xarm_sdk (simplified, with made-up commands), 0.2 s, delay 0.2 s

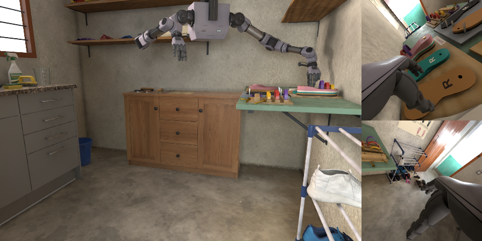R 412 -310 1102, 0 0 -100, 100 0 0, 96, tips 15 -12 123, 26 105 124, 5 106 125, -16 106 122, -40 102 103. L 393 653 925, 1 0 -100, -89 46 -1, 79, tips 15 0 125, 25 -94 126, 5 -94 126, -11 -40 66, -27 -37 59. Base. Camera 1884 -654 1049, -95 22 -22, 22 97 0
right.set_servo_cartesian([411.7, -310.0, 1102.3, 180.0, 0.0, 90.0])
right.set_gripper_position(850)
right.move_thumb(15.0, -12.0, 123.1)
right.move_index(25.9, 105.4, 124.4)
right.move_middle(5.0, 106.3, 125.3)
right.move_ring(-16.1, 106.2, 121.7)
right.move_little(-39.7, 102.0, 103.2)
left.set_servo_cartesian([393.3, 653.0, 925.1, -179.2, 0.1, -117.1])
left.set_gripper_position(702)
left.move_thumb(14.8, 0.3, 124.5)
left.move_index(24.8, -93.9, 125.6)
left.move_middle(5.0, -93.9, 125.7)
left.move_ring(-11.3, -40.1, 66.1)
left.move_little(-27.0, -37.4, 59.3)
base.move(0.0, 0.0, 0.0)

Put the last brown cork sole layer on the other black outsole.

right.set_servo_cartesian([411.6, -310.5, 1102.4, 180.0, 0.0, 90.0])
left.set_servo_cartesian([390.4, 653.1, 889.0, -179.1, 0.1, -117.6])
left.move_thumb(14.9, 0.3, 124.5)
left.move_index(25.0, -94.1, 125.6)
left.move_middle(5.0, -93.8, 125.7)
left.move_ring(-11.5, -40.5, 65.6)
left.move_little(-27.2, -37.8, 59.1)
